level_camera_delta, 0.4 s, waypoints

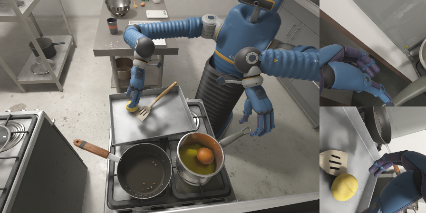R -104 629 554, -41 91 -4, 9 0 -100, 93, tips 15 -12 142, 24 95 142, 6 95 142, -9 31 71. L 350 525 339, 9 97 -23, -30 25 92, 50, tips 15 -9 144, 23 -74 142, 6 -74 142, -10 -75 137. Camera 757, 4 78 62, 100 -5 0

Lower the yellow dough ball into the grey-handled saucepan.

R500528500500500500499t500500500i500500500m500500500r500500501 L500500500500500500501t500499500i500500500m500500500r500500500
